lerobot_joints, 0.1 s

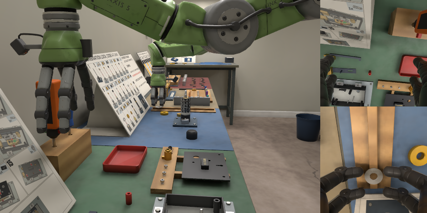R joints 7 37 20 28 148 103 23, 640 -264 21, -1 0 -100, -48 88 0, 28, tips 19 -22 131, 18 22 131, -18 22 130, -18 -22 131. L joints 42 -35 92 59 114 155 -165, 344 435 178, 0 0 -100, 54 -84 0, 126, tips 18 74 147, 18 -74 147, -18 -74 147, -18 74 147. Torso joints 796. Base. Camera -80 744 306, 56 -80 -23, -82 -58 -1
{"right_j1.pos": 6.9, "right_j2.pos": 37.3, "right_j3.pos": 19.7, "right_j4.pos": 27.9, "right_j5.pos": 148.0, "right_j6.pos": 102.7, "right_j7.pos": 22.7, "right_grip.pos": 23, "right_thumb_x.pos": 18.9, "right_thumb_y.pos": -22.3, "right_thumb_z.pos": 130.9, "right_index_x.pos": 18.4, "right_index_y.pos": 22.1, "right_index_z.pos": 130.8, "right_middle_x.pos": -18.4, "right_middle_y.pos": 22.0, "right_middle_z.pos": 130.5, "right_ring_x.pos": -18.4, "right_ring_y.pos": -21.8, "right_ring_z.pos": 130.8, "left_j1.pos": 42.2, "left_j2.pos": -35.4, "left_j3.pos": 91.7, "left_j4.pos": 59.1, "left_j5.pos": 114.1, "left_j6.pos": 154.8, "left_j7.pos": -165.2, "left_grip.pos": 100, "left_thumb_x.pos": 18.4, "left_thumb_y.pos": 74.0, "left_thumb_z.pos": 146.6, "left_index_x.pos": 18.4, "left_index_y.pos": -74.1, "left_index_z.pos": 146.5, "left_middle_x.pos": -18.4, "left_middle_y.pos": -74.1, "left_middle_z.pos": 146.5, "left_ring_x.pos": -18.4, "left_ring_y.pos": 74.1, "left_ring_z.pos": 146.5, "t1.pos": 796.1, "forward.pos": 0.0, "left.pos": 0.0, "turn_left.pos": 0.0}

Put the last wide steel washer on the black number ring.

{"right_j1.pos": 6.9, "right_j2.pos": 38.8, "right_j3.pos": 16.9, "right_j4.pos": 27.1, "right_j5.pos": 149.3, "right_j6.pos": 99.9, "right_j7.pos": 24.0, "right_grip.pos": 22, "right_thumb_x.pos": 18.9, "right_thumb_y.pos": -22.3, "right_thumb_z.pos": 130.9, "right_index_x.pos": 18.4, "right_index_y.pos": 21.5, "right_index_z.pos": 130.7, "right_middle_x.pos": -18.4, "right_middle_y.pos": 21.7, "right_middle_z.pos": 130.4, "right_ring_x.pos": -18.4, "right_ring_y.pos": -21.6, "right_ring_z.pos": 130.8, "left_j1.pos": 42.2, "left_j2.pos": -35.4, "left_j3.pos": 91.7, "left_j4.pos": 59.1, "left_j5.pos": 114.1, "left_j6.pos": 154.8, "left_j7.pos": -165.2, "left_grip.pos": 100, "left_thumb_x.pos": 18.4, "left_thumb_y.pos": 74.0, "left_thumb_z.pos": 146.6, "left_index_x.pos": 18.4, "left_index_y.pos": -74.1, "left_index_z.pos": 146.5, "left_middle_x.pos": -18.4, "left_middle_y.pos": -74.1, "left_middle_z.pos": 146.5, "left_ring_x.pos": -18.4, "left_ring_y.pos": 74.1, "left_ring_z.pos": 146.5, "t1.pos": 796.1, "forward.pos": -0.1, "left.pos": -0.1, "turn_left.pos": 0.0}
